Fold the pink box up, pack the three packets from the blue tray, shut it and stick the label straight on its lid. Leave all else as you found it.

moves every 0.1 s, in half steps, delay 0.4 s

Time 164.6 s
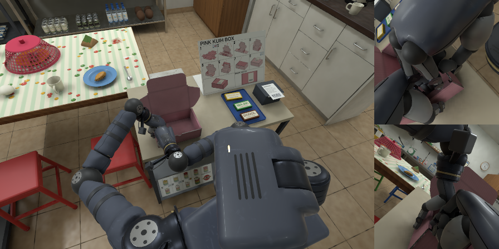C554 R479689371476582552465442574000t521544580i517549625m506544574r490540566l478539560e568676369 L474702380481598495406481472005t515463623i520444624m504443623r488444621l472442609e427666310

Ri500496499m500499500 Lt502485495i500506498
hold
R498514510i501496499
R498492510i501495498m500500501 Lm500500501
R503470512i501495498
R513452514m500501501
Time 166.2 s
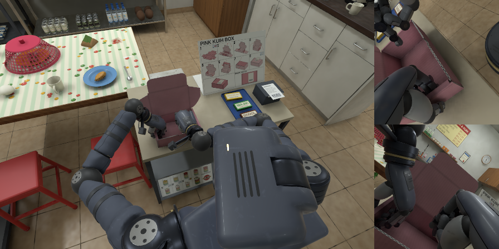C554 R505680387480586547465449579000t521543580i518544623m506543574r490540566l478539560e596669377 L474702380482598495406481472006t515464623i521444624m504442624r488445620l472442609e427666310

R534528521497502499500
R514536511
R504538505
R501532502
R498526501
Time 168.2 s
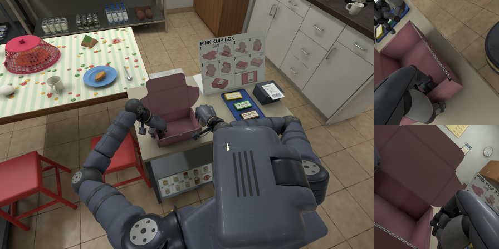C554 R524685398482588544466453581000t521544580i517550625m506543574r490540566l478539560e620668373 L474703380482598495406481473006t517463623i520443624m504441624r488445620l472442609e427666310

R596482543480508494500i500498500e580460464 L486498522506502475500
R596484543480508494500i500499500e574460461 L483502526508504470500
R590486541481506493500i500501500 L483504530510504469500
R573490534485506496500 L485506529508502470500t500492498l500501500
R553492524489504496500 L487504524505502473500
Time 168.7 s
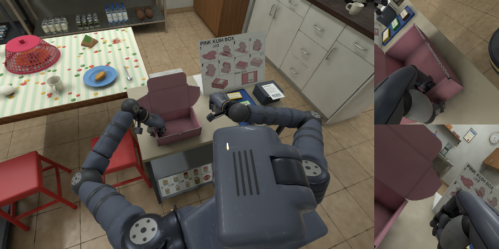C554 R545675407489595530469468589000t521544580i517547624m506543574r490540566l478539560e638655368 L473702383493600498404493474006t516463623i520443625m504442624r488444621l472442609e427668308

R527496514495502498500i500502501 L489506519504502480500i500507497r501503498
Ri500502501 L493506512503502488500
L496504506i500508497
hold
Lt499494498r500501499
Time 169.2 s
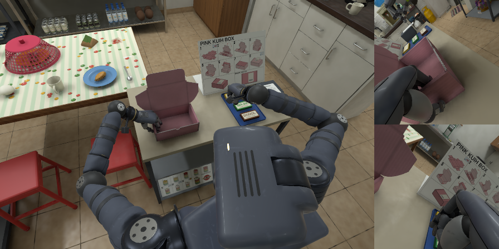C554 R563673414494598519472480594000t521544580i518546624m506543574r490540566l478539560e649649361 L470703390519598504405520477005t516462623i520442625m504442624r488444621l472443609e429672309

hold
hold
hold
R499500498
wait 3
Rt500500503i499504501m500500501 Lt498494498i500509497r500501500
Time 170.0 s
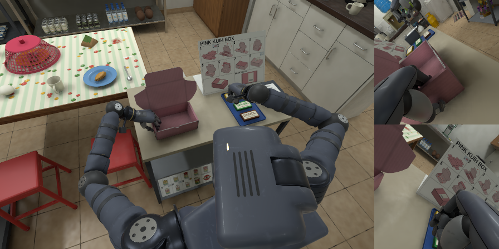C554 R562673414494598519472480594000t521544580i518548625m506543574r490540566l478539560e649649361 L470703391522598505405522477005t517462623i521442625m504442624r488444620l472443609e430672309

Rt499497520i498519504m499501514r500499505l500499502
Rt497479540i500539504m498515536r499503528l501497516
Rt495455540i503549500m498545547r498531552l499513541
Rt496451523i504539496m499553535r498559548l495547545
Ri504523495m500546515r499557526l494562527
Rt499482498i502512497m500525502l496552502
Rm500512500r500517498l499522494 Lt497494499
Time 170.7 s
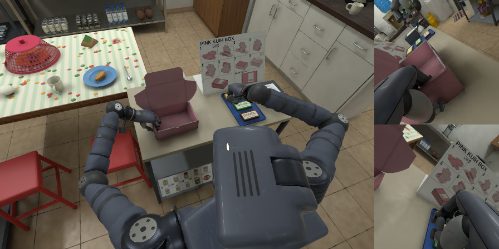C554 R562673414494598519472480594011t519535611i516574629m505549600r489539584l478536570e649649361 L470703391522597505405522477005t516462623i521442625m504442624r488443620l472443609e430672309

Rl500510495
hold
R501502502t500507501i500496501m500496500r500496500l499495502 Lt498491497i499511496r500502499
R506504513497500499500t500516501i500488501m500488500r500488500l500491505 Lt499482492i499516493m500503499r500503499l500501499
R510506526496502497500r500488500l500492504 Lt500479491i499518493m500504499
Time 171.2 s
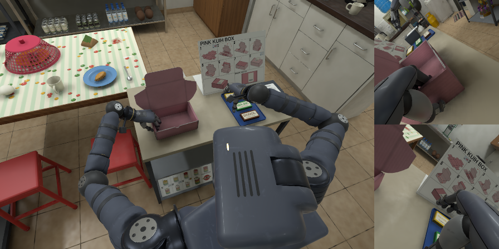C554 R562673414494598519472480594096t515489623i521604625m504605625r488603622l473599605e649649361 L470703391522597505405522477006t516462623i521442625m504442624r488443620l472443609e430672309

R513508538495502498500t500512500i500493499m500489500r500489500l501493503 Lt500479491i499519492m500505499l501502499
R517512545495502498500t500505500i500493499m500489500r500490500 Lr500504499l501501500
R520512552493502499500t500506500i501500500m500498500r500495500l500497501 Lt500479491
R523514558492504497500t500515499i500495500m500497499r500496500l500497501
R521514559493504499500t500501500i500500499r500498500
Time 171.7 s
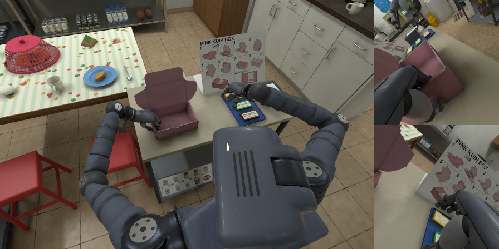C554 R564673417495598518472482594078t515502625i521593626m504596626r488596622l472595607e649649361 L470703391522598505405522477004t516461623i521442625m504442624r488444620l472443609e430672309

R521514559495502498500t500508500i500493500m500495500l500499500 Lr501504498
R523514558494502496500t500493500i500498500
R523514558494504496500i500498500l500499500
R523514558493504499500l499502499
R523514558493502499500l500499500e479494517
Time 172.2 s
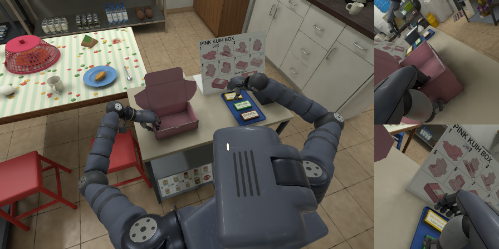C554 R570677432497599510474490596059t515514624i521587625m504588625r488586622l473587610e645650364 L470703391522598505405522477004t515462623i519442625m504443624r488444620l472444609e430672309

R521518554494502496500l499505498
R519524549494504496500l499505498
R514534533
R506538517
R503536505
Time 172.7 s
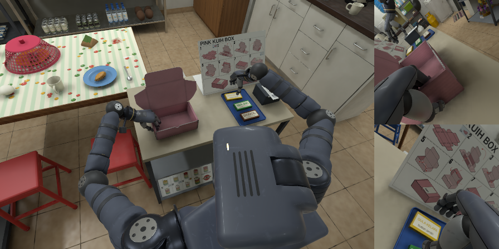C554 R576681448499600503476497597061t515509624i521585625m504585625r488586622l474581611e639650369 L470703391521598505405522478004t515462623i519443625m504443624r488445620l473444609e430672309

R499526503
R500514500 Ll499500500
hold
hold
Lt500479491l501502500
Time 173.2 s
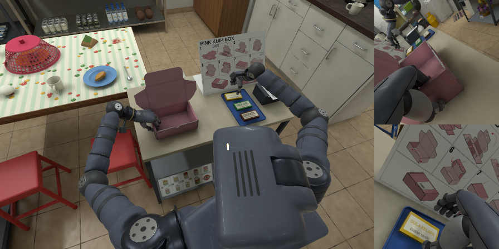C554 R579689454501600500478500597061t515509624i521585625m504585625r488586622l474584611e636652370 L470703391521598505405522477004t515462623i519443625m504443624r488445620l473444609e430672309

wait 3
R500498500
hold
hold
R498500501
hold
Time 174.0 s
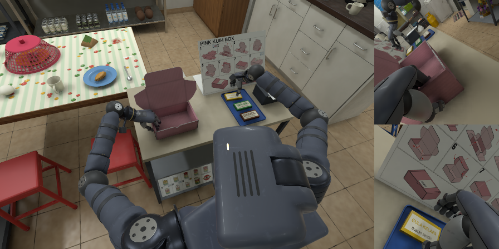C554 R579691454501600501478499598061t515509624i521585625m504585625r488586622l474584611e637653369 L470703391521598505405522478004t515462623i519443625m504443624r488445620l472444609e430672309

R498510501 Ll499500500
R500530500
R500540500
R500536500
R500530500
R500530500
R500522500
